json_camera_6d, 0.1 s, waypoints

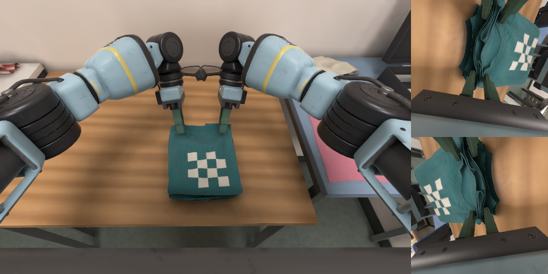R 49 -29 575, -14 90 41, -2 -41 91, 20. L -71 -27 574, 14 90 41, 2 41 -91, 20. Base. Head 0 54. Camera 512, 0 -59 -81
{"right": {"position": [0.049, -0.029, 0.575], "rotation": [-0.989, -0.122, -0.080, -0.022, -0.413, 0.911], "gripper": 0.020}, "left": {"position": [-0.071, -0.027, 0.574], "rotation": [0.990, -0.137, -0.044, 0.016, 0.407, -0.913], "gripper": 0.020}, "base": [0.000, 0.000, 0.000], "head": [-0.001, 0.942]}

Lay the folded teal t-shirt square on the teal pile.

{"right": {"position": [0.049, -0.033, 0.573], "rotation": [-0.989, -0.116, -0.087, -0.023, -0.469, 0.883], "gripper": 0.020}, "left": {"position": [-0.071, -0.030, 0.573], "rotation": [0.990, -0.134, -0.053, 0.016, 0.464, -0.886], "gripper": 0.020}, "base": [-0.001, 0.000, 0.000], "head": [-0.015, 0.936]}
